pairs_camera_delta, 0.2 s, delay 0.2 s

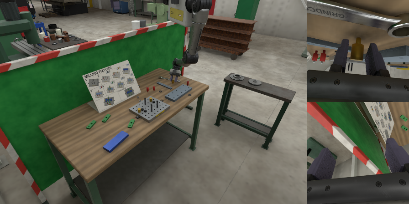R -277 -693 1338, 1 82 57, 37 53 -76, 94. L 190 -204 1747, -23 97 3, 91 22 -34, 33. Base. Camera 1739, -1 -82 -57

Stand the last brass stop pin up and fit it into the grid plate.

L: position x=+1 y=-2 z=+0 grip=+1 | base forward=+0 left=+0 turn_left=+0.0
